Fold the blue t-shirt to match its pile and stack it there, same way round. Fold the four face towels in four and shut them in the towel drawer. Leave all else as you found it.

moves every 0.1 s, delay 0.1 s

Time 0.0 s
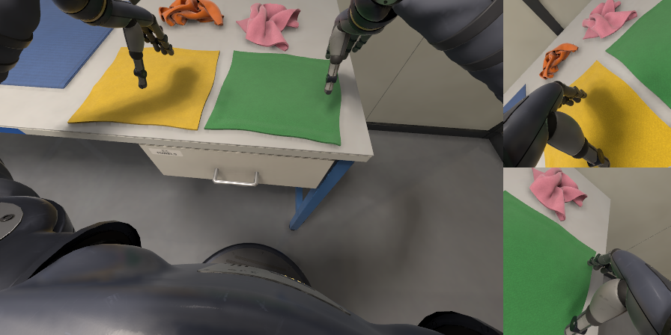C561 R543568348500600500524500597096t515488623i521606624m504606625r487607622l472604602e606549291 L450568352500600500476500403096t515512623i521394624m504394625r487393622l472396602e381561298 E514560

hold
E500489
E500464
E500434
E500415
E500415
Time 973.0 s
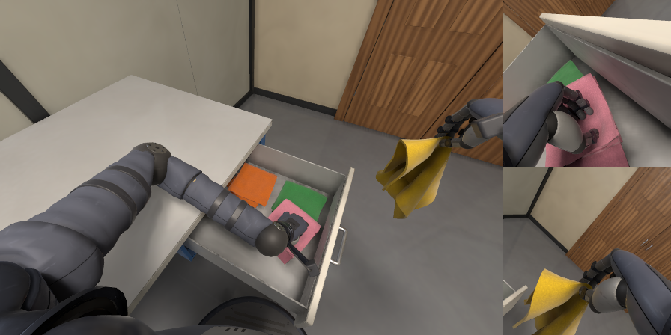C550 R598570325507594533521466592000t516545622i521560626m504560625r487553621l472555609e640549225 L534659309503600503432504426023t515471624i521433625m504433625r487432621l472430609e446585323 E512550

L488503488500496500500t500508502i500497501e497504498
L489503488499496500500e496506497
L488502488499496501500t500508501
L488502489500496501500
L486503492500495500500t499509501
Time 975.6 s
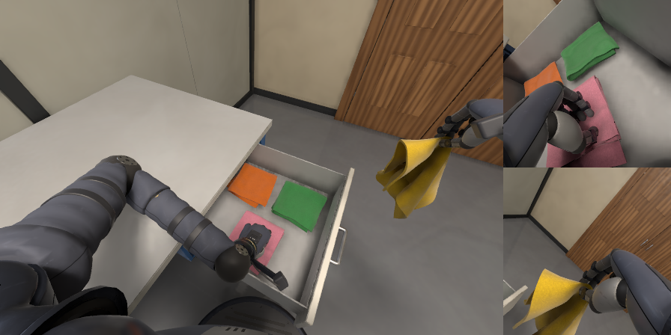C550 R598570325507594533521466592000t516545622i521560626m504560625r487553621l472555609e640549225 L507659303502600503454504411017t516469623i521438625m504436624r487439622l472438609e427590318 E512550

L479502511r500502500l500502500e479489497
L480502510m500501501r500502500e478490496
L479503510i500501500m500501500r500502500l500502500e479490495
L479503510500499501500
L479502510m500501500r500502500
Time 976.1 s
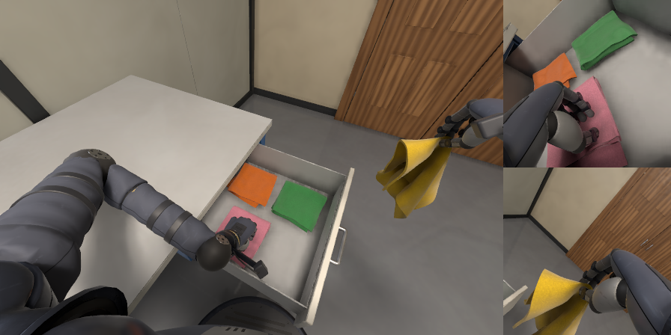C550 R598570326507594533521466592000t516545622i521560626m504560625r487553621l472555609e640549225 L497659308502600503455504411017t516470624i521438625m504438625r487442622l472440609e416583317 E512550

L483502509l500501500
L488503506
L492503504
L492502504
hold
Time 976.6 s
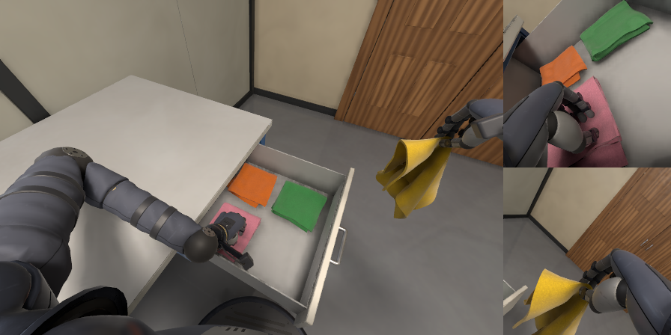C550 R598570325507594533521466592000t516545622i521560626m504560625r487553621l472555609e640549225 L490659312502600503456504410016t516470624i521439625m504439625r487443622l472442609e408580314 E512550

L497503501
hold
hold
R499499501 L499497500
R498497502 L500490500i500499500m500499500r500499500l500498500e500493503
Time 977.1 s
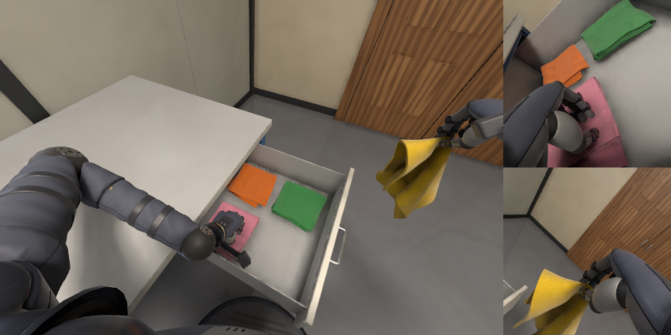C550 R598570326507594533521466592000t516545622i521560626m504560625r487553621l472555609e640549225 L489659313502600503456504410016t516470624i521439625m504439625r487443622l472442609e407579314 E512550

R497494504 L502482501t499503500i500495500m500495500r500492500l500492500e501489505
R495492506 L506474502i500494500m500495500e502487506
R493488509500501500500 L511468503501499499500t500506500i500491500m500492500r500488500l499488500e506486508
R491484512 L515464506502498499500t500503500i500496500m500496500r500493500l500493500
R489481514500501500500 L515463509502497499500t500505500i500495500m500495500r500493500l501492500
